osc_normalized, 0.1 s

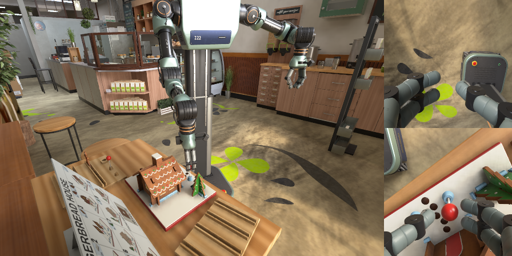R 535 -242 93, 3 1 -100, 100 -8 3, 30, tips 0 -24 145, 12 23 147, -12 23 146. L 351 380 332, 0 0 -100, -1 -100 0, 17, tips 0 18 146, 12 -17 147, -12 -17 146. Base. Camera 1146 -394 546, -88 24 -42, 27 96 -2

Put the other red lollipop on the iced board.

[-0.060, -0.032, 0.101, -0.002, -0.010, 0.014, 0.48, 0.000, 0.000, 0.000, 0.000, 0.000, 0.000, 0.000, 0.000, 0.000, 0.000, 0.000, 0.000, 0.000, 0.000, 0.000, 0.71, 0.000, 0.000, 0.000, 0.000, 0.000, 0.000, 0.000, 0.000, 0.000, 0.000, 0.000, 0.000]
